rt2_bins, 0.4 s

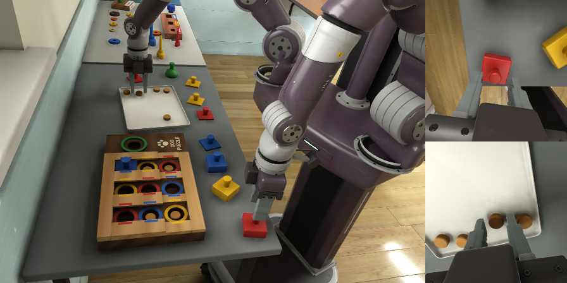R 350 -549 31, -1 0 -100, 95 -32 -1, 33. L 318 115 78, 0 0 -100, -50 -87 0, 40. Base. Camera 701 445 603, -46 -65 -60, -86 50 12

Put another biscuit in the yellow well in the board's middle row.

0 128 128 124 128 128 128 167 128 128 128 128 128 128 146 128 128 128
